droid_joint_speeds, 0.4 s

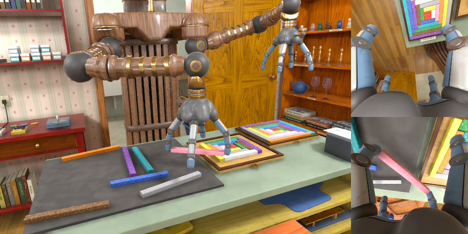R joints 24 83 -89 87 83 -91 6, 731 -35 76, 0 -1 -100, 54 84 -1, 181, tips 0 -103 179, 127 0 172, 0 98 179, -126 0 171. L joints 97 103 -76 118 108 -96 148, 465 553 297, 0 0 -100, 57 -82 0, 195, tips 0 110 179, 110 0 179, 0 -110 179, -110 0 179. Torso joints 318. Camera 1461 -349 418, -91 30 -27, 32 95 -4

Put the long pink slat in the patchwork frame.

[-0.50, 0.02, -0.01, -0.45, 0.03, 0.05, -0.64, 0.15, 0.000, 0.000, 0.000, 0.000, 0.000, 0.000, 0.000, 0.000, 0.000, 0.000, 0.000, 0.000, 0.00, 0.00, 0.00, 0.00, 0.00, 0.00, 0.00, 0.00, 0.000, 0.000, 0.000, 0.000, 0.000, 0.000, 0.000, 0.000, 0.000, 0.000, 0.000, 0.000, 0.000]
